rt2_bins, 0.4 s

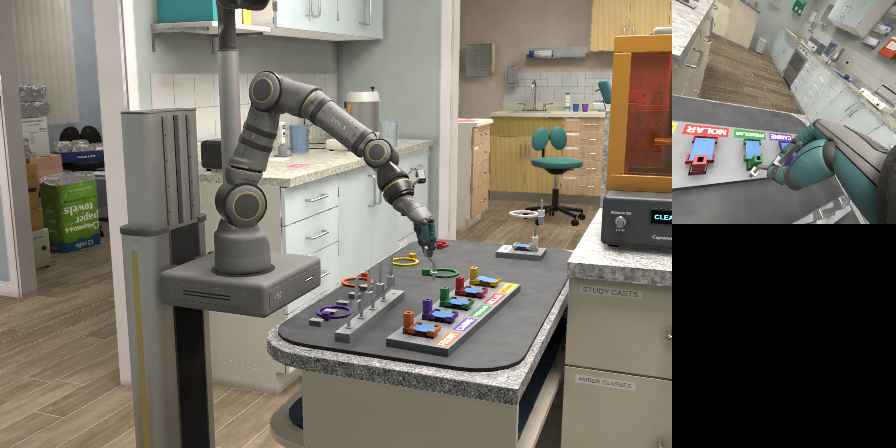R 525 -43 136, 15 16 -98, 72 -70 0, 2, tips 14 29 104, 13 50 106, 6 38 53. Base. Camera 973 -1457 481, -41 89 -19, 91 42 -1

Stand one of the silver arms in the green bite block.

0 134 126 128 128 128 69 255 128 128 128 128 128 128 128 128 128 128 128 128
